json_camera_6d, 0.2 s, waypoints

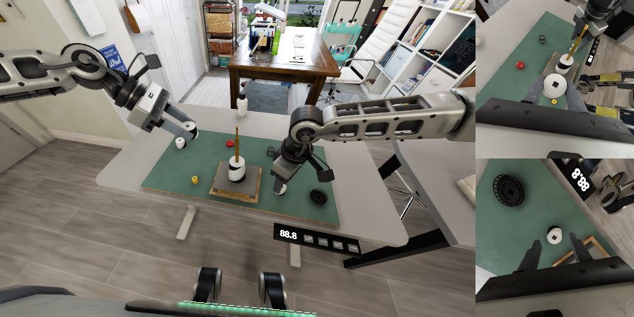R 137 70 474, 0 66 75, -69 55 -48, 55. L -126 -76 409, 70 42 57, 8 76 -65, 42. Base. Head 4 49. Camera 469, 0 -66 -75
{"right": {"position": [0.137, 0.070, 0.474], "rotation": [0.724, 0.518, -0.455, -0.690, 0.546, -0.476], "gripper": 0.055}, "left": {"position": [-0.126, -0.076, 0.409], "rotation": [0.710, -0.500, -0.496, 0.077, 0.756, -0.651], "gripper": 0.042}, "base": [0.000, 0.000, 0.000], "head": [0.068, 0.855]}

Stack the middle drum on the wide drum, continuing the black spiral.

{"right": {"position": [0.137, 0.070, 0.474], "rotation": [0.724, 0.518, -0.455, -0.690, 0.546, -0.476], "gripper": 0.055}, "left": {"position": [-0.092, -0.096, 0.374], "rotation": [0.703, -0.517, -0.489, 0.094, 0.748, -0.657], "gripper": 0.038}, "base": [0.000, 0.000, 0.000], "head": [0.069, 0.853]}
